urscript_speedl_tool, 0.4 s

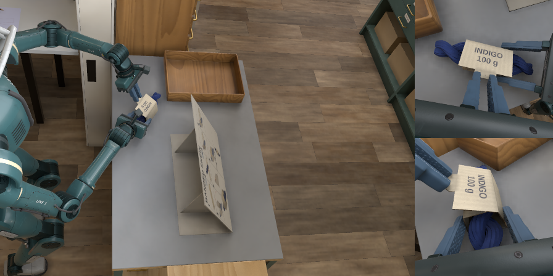R 10 1419 987, 33 50 80, 93 -1 -37, 60. L -13 1360 1043, 39 91 -17, -40 0 -92, 13. Base. Camera 1448, 16 83 54, 98 -19 0

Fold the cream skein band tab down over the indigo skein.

speedl(in_tool([0.000, 0.000, 0.000, 0.00, 0.00, 0.00]), a=5) # right
rq_move(134) # right
speedl(in_tool([-0.044, -0.001, 0.043, 0.00, 0.01, 0.01]), a=5) # left
rq_move(225) # left
set_base([0.000, 0.000, 0.000])
